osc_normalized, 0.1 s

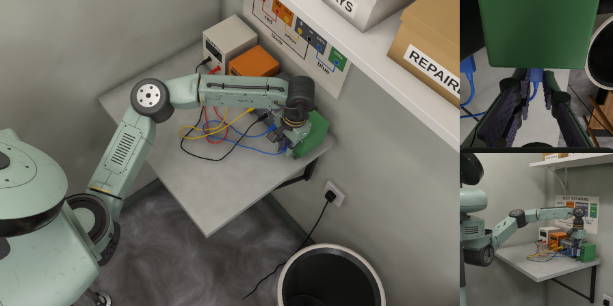R 801 -56 62, -1 1 -100, 4 -100 -1, 15. Base. Camera 234 -485 1196, 32 39 -86, 80 -60 3

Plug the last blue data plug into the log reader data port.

[0.016, 0.003, -0.001, 0.000, 0.000, 0.000, 1.00, 0.000, 0.000, 0.000]
